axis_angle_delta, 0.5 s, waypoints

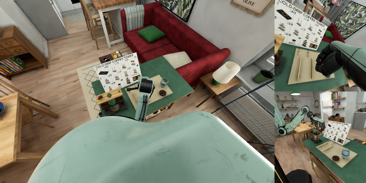R 406 -324 257, 0 -1 -100, 78 -63 0, 11, tips 20 39 148, 30 67 149, 8 71 150, -13 52 67. Camera 83 -40 953, 40 -30 -86, -60 -80 0

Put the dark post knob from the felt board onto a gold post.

position: 5.7 10.2 4.9; rotation: 0.15 -0.02 0.99 5.9; gripper: 0.0; thumb: -0.1 2.2 -0.8; index: -0.2 -0.9 -0.3; middle: -0.1 -1.4 -0.7; ring: 0.0 0.0 0.1
